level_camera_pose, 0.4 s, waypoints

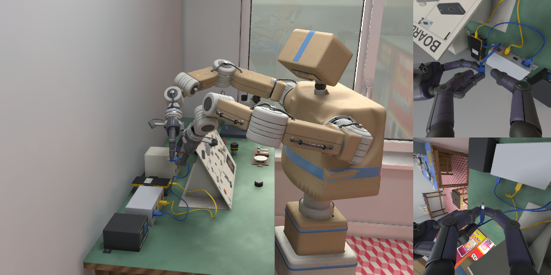R -111 574 1451, 1 70 -71, -2 71 70, 1, tips 0 -8 145, 0 9 146. L -88 560 1429, -39 73 56, 3 62 -78, 31, tips 0 24 146, 0 -24 147. Base. Camera 785, 0 33 95, 100 -1 0
R472643613501570429498571570001t500500500i500500500 L478640607461573556503562422031t500500500i500500500 B500500500

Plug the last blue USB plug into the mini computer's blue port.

R472643613501570429498571570000t500532477i500454462 L476644610461573556503562422028t500498500i500501500
